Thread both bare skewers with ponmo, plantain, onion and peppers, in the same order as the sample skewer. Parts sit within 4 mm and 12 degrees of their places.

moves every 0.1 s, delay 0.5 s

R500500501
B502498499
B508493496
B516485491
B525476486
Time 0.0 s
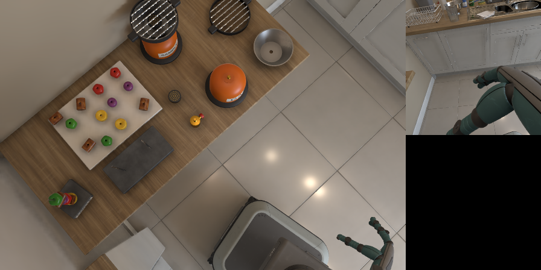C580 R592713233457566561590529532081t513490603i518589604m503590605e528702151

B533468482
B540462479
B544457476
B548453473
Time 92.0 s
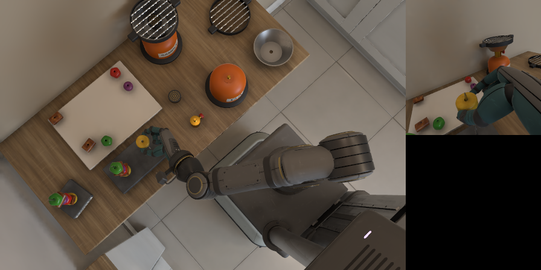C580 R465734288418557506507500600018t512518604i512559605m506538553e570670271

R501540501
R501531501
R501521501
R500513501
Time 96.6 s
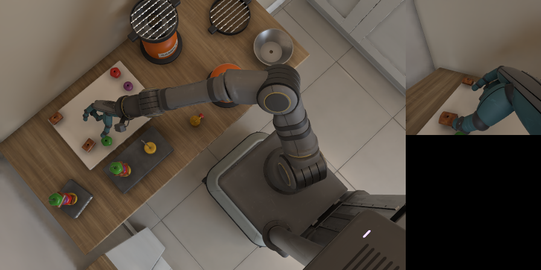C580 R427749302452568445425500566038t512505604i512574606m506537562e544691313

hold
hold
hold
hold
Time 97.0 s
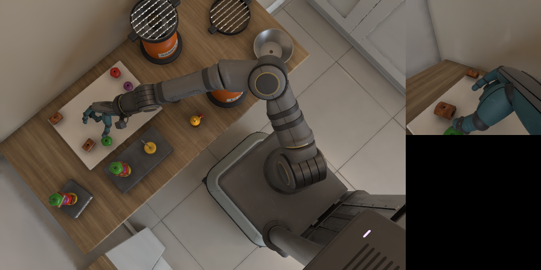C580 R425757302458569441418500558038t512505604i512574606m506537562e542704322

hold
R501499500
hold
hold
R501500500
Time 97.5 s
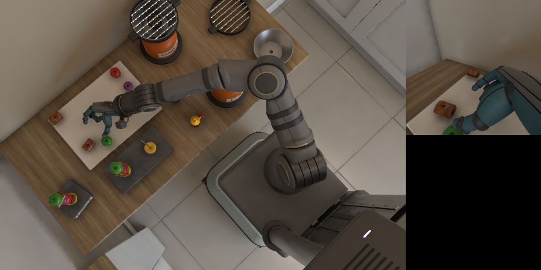C580 R425758302458569441418500558038t512505604i512574606m506537562e542704322

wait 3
R495502491t500503500i500499500
R489505483500499500500t500505500i500497500
R484510476
R484514476t500504500i500497500
R487518479t500504500i500496500
R490519484t500504500
R493519489i500496500
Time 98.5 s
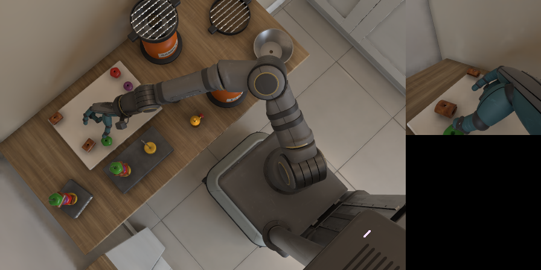C580 R424758300458569440418500557035t512507604i512573606m506537562e540703321

R496516494t500504500i500495500
R498511497t500504500i500495500
Rt500504500i500494500
Rt500504500i500493500
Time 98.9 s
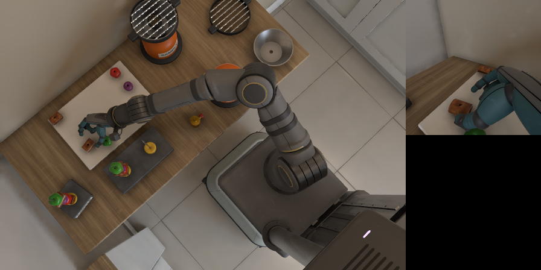C580 R420762294459569440418500557029t512511604i513569606m506537562e535703317

Rt500504500i500493500
Rt500504500i500493500
Rt500504500i500493500
Rt500501500i500496499
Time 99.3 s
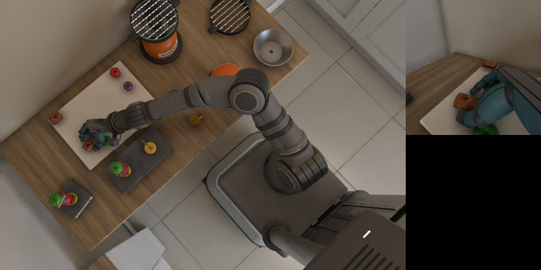C580 R418768292459569440418500557021t513516605i513563606m506537562e530702313

Rt500506499i501493498m500500499
Rt501510498i502490497m500500497
Rt501512497i502490497
Rt501513497i502488497m500500497
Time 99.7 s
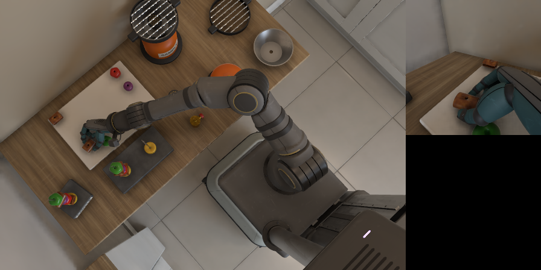C580 R418768292459569440418500557015t513519605i512556606m506537562e530702313

Rm500500497
R501498501
R501494501m500500497
R502487502
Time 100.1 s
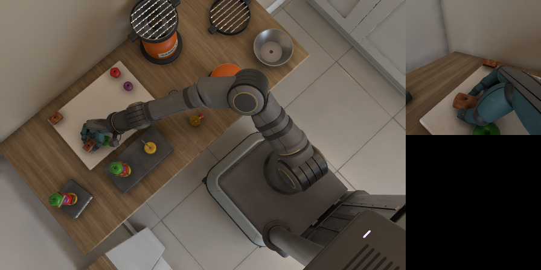C580 R418768292459569440418500557013t513520605i513554606m506537560e530702313

R504475504
R507463506500501500500m500500498
R514451508e527485509
R522443509500501500500
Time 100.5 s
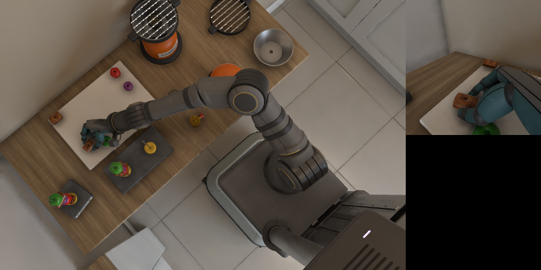C580 R418767292459569440418500557012t513520604i513554606m506537556e530702313

R531441509500501500500m500501499
R539442509500501500500
R547447508500501500500
R552452507500501500500
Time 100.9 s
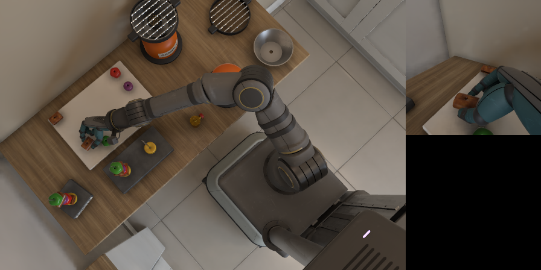C580 R420759293458569441418500557012t513520604i513554606m506537554e535700315

R557458507500501500500
R561462506e565487498
R564467506500501500500e567493497
R565471505e569499497
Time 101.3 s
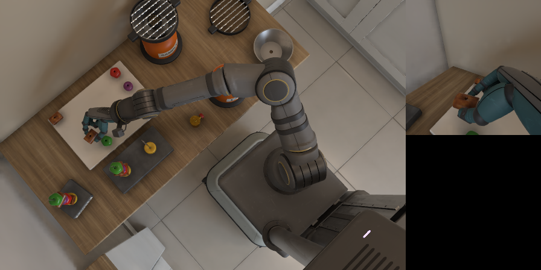C580 R428743296457569441419500559013t513520604i513554606m506538553e544695317

R565476504499501499500
R561479503
R551485502
R539489501500500500500
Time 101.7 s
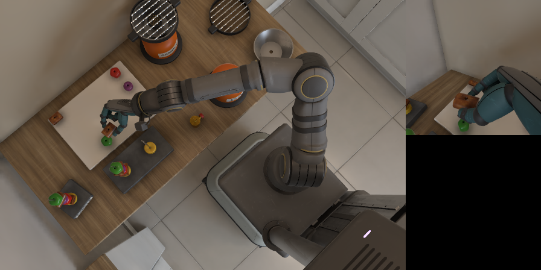C580 R445730297456569442420499560013t513520604i513554606m506538553e562689317

R524494500
hold
hold
hold
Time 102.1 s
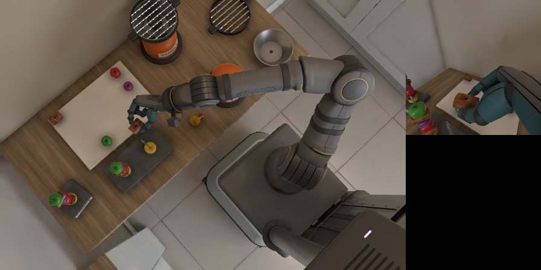C580 R464723298456569442421500561013t513520604i513554606m506538553e582689315

hold
R497500497
R493500492
R488501487
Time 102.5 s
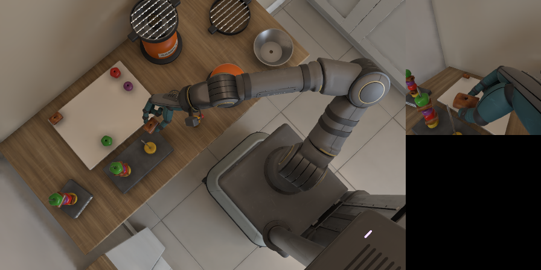C580 R471721298456569443421500561013t513520604i513554606m506538553e593693315

R485503483t502512497e484484490
R484503482e483483488
R485504483
R489504487
R492504491
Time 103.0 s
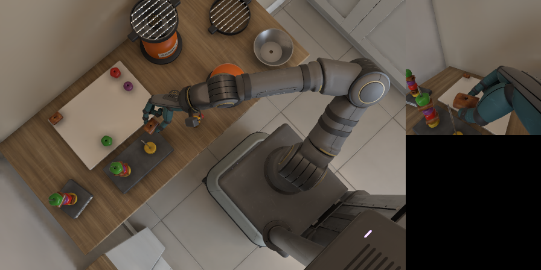C580 R471721297456569442421500561013t513520604i513554606m506538553e592692315

R496504496
R498504498
R499505500
R500505500
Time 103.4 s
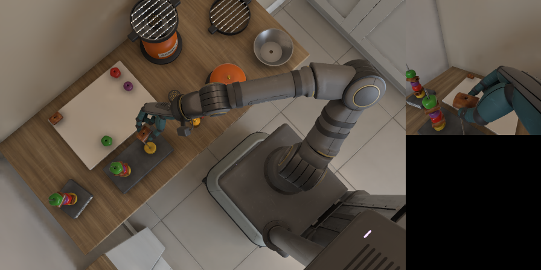C580 R466722292456569443421500561013t513521604i513554606m506538553e587688312

R500506501
R500507501
R500509501
R500512500
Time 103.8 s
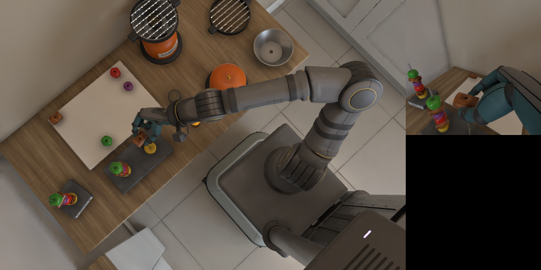C580 R464723290456569442421500561012t513521604i513554606m506538553e585686311

R500516500
R500522501
R500530501
R500538501
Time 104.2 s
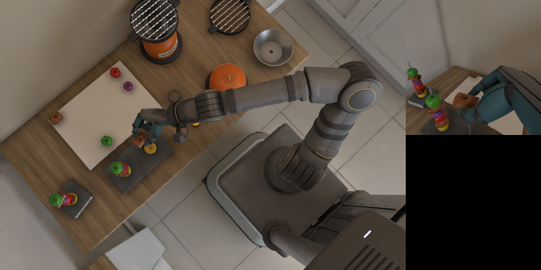C580 R464725290456569442421500561012t513521604i513554606m506538553e584685310

R500547500
R500553500
R501556500
R501554501e461484479
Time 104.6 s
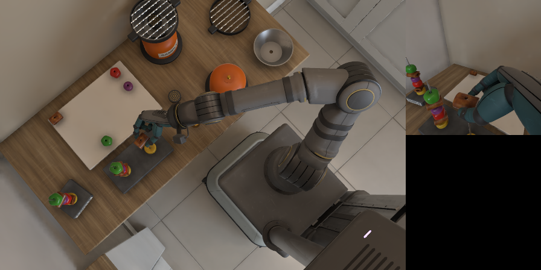C580 R464730290456569442421500561012t513521604i513554606m506538553e584685310

R501544501
R500533502
R500522502
R500514501
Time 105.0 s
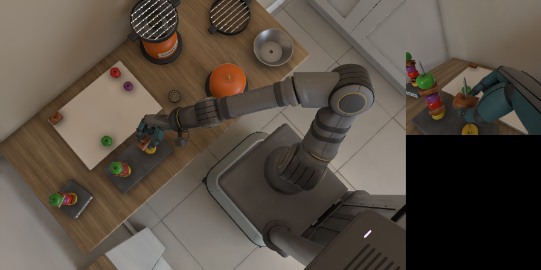C580 R464742290456569442421500561012t513521604i513554606m506538553e579682307

R501508501
hold
hold
hold
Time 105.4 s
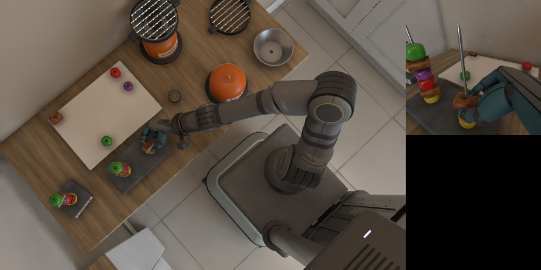C580 R464757289456569442420500561012t513521604i513554606m506538553e568678302

hold
Rt500506499i500494498
R500500500t500499500i500499500
R500500501i500501500
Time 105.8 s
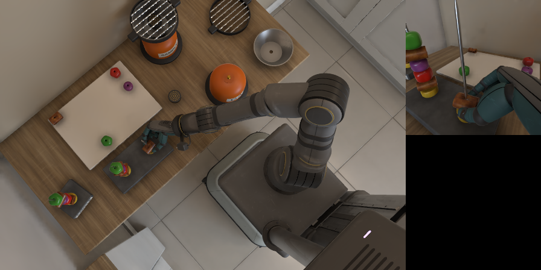C580 R464761290456569442421500561012t514521604i513554606m506538553e565677301

R500499501t500499500i500501500
R500496501t500499500i500502500
R501492502t500498500i500503500
R502484503t500492499i501510499m500499503
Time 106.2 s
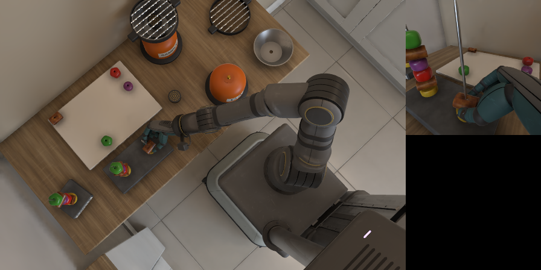C580 R464761290456569442421500561013t513521604i513554606m506538553e565677301

R502475505t500487500i500514499m500499506
R502461508t500484500i500516499m500499506
R502447513t500490500m499500505
R501436519500502501500t500496500i500506500m499500504e548531537
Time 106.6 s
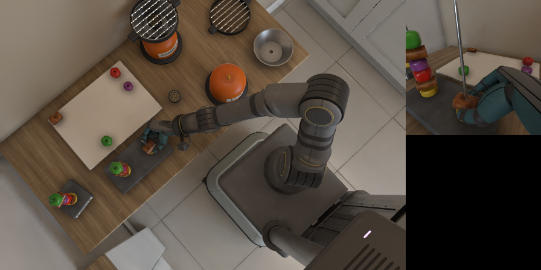C580 R464761290456569442421500561016t513518605i513557606m506538553e565677301

R499430525500504501500e540529529
R496430529499510501500e526512508
R492433532498516501500e513496489
R487440535498521502500e502482475
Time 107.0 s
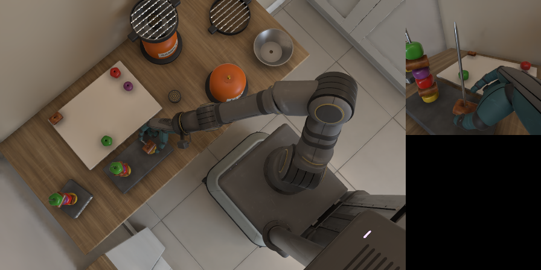C580 R465755290456569442421500561034t513506605i513570605m506536558e571678303

R483448537498524503500e492476467
R479459540498525503500e482473463
R475469542498526503500e473473460
R473480544498526503500e464474458
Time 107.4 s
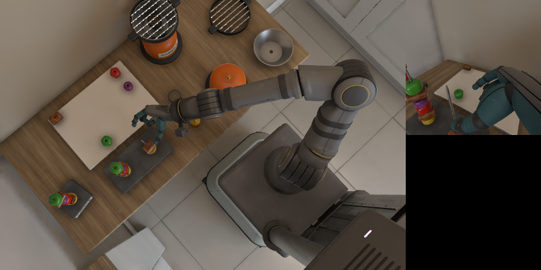C580 R465736297454569444423500564042t513502605i513577605m505536562e584686312

R472490544498525503500e457478456
R474499539499523503500e455483457
R478503534500520503500e458488461
R483505527500517503500e465493470
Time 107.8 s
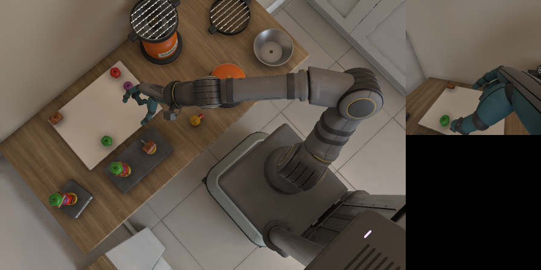C580 R459717310439566456442500581042t513502605i513577605m505536562e581679301

R487505522500514503500e473497480
R490507518501512502500
R491510517501511502500
R491514517500512501500
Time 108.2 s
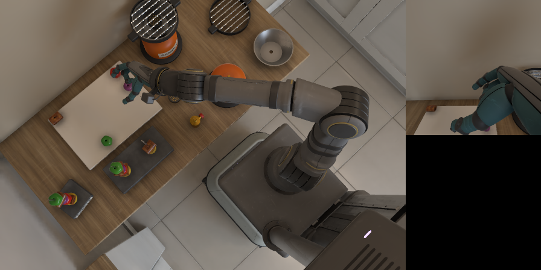C580 R451715323429564471464501593041t513502605i513577605m505536562e568673290

R491518518500513502500
R491523519500515502500
R491529520500518502500
R493538520500521503500
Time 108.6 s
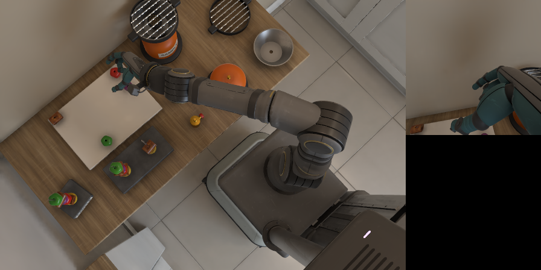C580 R446717330424562482478501598041t513502605i513577605m505536562e560672286

R495546519500523503500
R500554516501524504500
R505558512501525504500
R511561507502524504500
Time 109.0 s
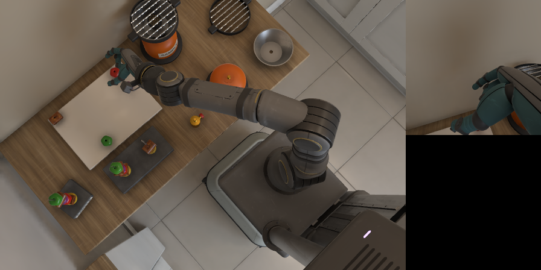C580 R444722335421561493491500600041t513502605i513577605m505536562e555674289

R515559502501523503500
R516550499501518502500
R514537498501513502500
R510523498501508501500
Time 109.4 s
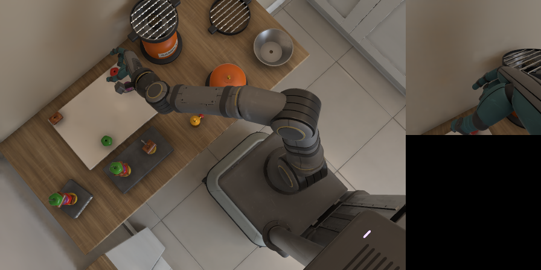C580 R442734341420560509511501599041t513502605i513577605m505536562e549678294

hold
hold
hold
hold
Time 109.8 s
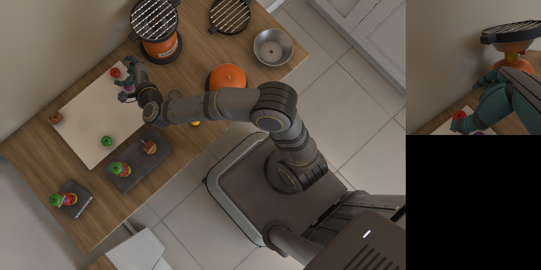C580 R446753343423556530536500593041t513502605i513577605m505536562e538685300

hold
R491502506t500504500i500494500
R481505510499500500500
R475511513t500504500i500495500
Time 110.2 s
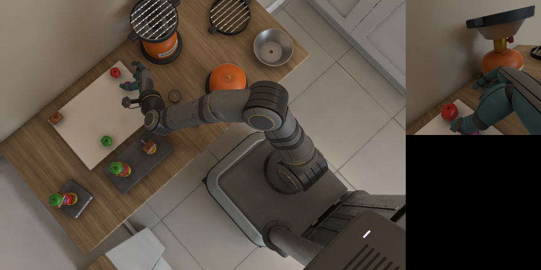C580 R448757342424556534541500591041t513502605i513577605m505536562e537687300

R474515513t500503500i500495500
R478518511t500503500i500495500
R483520509t500503500i500495500
R488519506t500504500i500495500
R493517504t500504500i500495500
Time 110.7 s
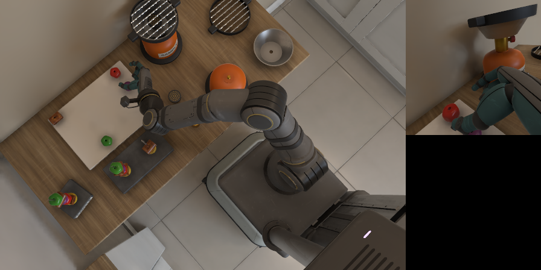C580 R445758344424556534541500591036t513505605i513571605m505536562e534689302

R497511502t500504500i500495500
Rt500504500i500495500
Rt500504500i500495500
Rt500504500i500495500
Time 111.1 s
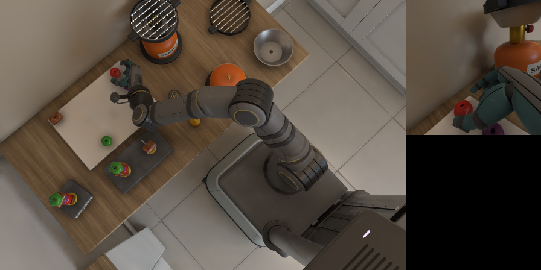C580 R439763347425556534541500591030t513508605i513566605m505536562e529695304

Rt500505500i500495500
Rt500505500i500495500
Rt500501500i500499500
Rt499504499i500495498
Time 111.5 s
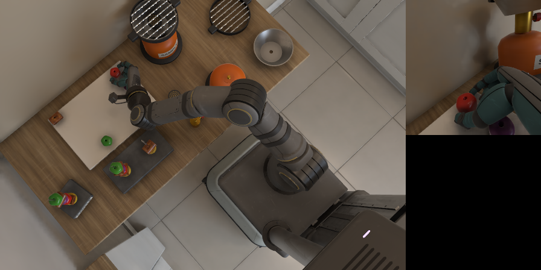C580 R437767348424556534541500591022t513514605i513560605m505536562e527698305

Rt500509498i501491497m500500498
Rt500511498i501489497m500500497
Rt501511498
Rt501511498m500500497
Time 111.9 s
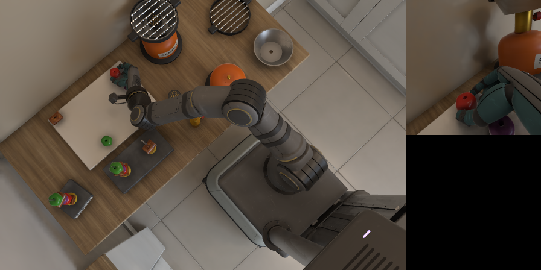C580 R437767348424556534541500591017t513517605i513556606m505536562e527698305

R501499501
R501494501500498500500m500500497
R501486500501497500500
R501473498501492500500
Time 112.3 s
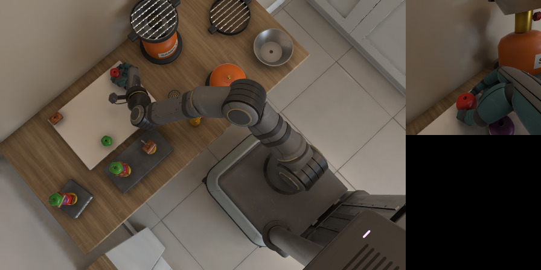C580 R437767348424556534541500591015t513518604i513554605m505537560e527698305

R502461497500488500500t501511498m500500498
R503451494500483500500e534467494
R504444491500479500500
R506443487500476500500i502490497m500501498
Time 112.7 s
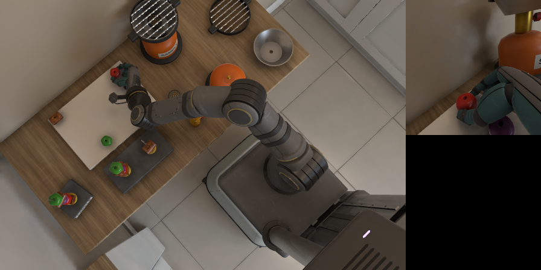C580 R437767348424556533540500591015t513518604i513554605m505537557e527698305

R507444484500474500500
R508448482500474500500
R509452480500474500500
R509455477500474500500
